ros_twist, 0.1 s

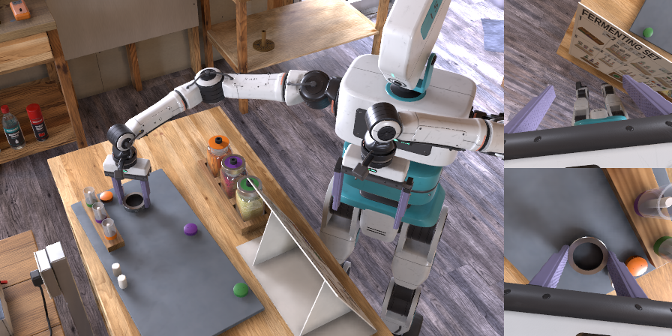R 362 -697 27, 0 0 -100, 25 -97 0, 71. L 440 18 375, 0 0 -100, 0 -100 0, 128. Base. Camera 1362 165 1374, -66 -30 -69, -41 91 -1

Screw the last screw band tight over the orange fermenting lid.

right_twist: {linear: {x: -0.003, y: -0.001, z: -0.001}, angular: {x: 0.02, y: -0.03, z: 0.00}}
right_gripper: {position: 0.031}
left_twist: {linear: {x: 0.000, y: 0.000, z: 0.000}, angular: {x: 0.00, y: 0.00, z: 0.00}}
left_gripper: {position: 0.128}
cmd_vel: {linear: {x: 0.000, y: 0.000}, angular: {z: 0.00}}
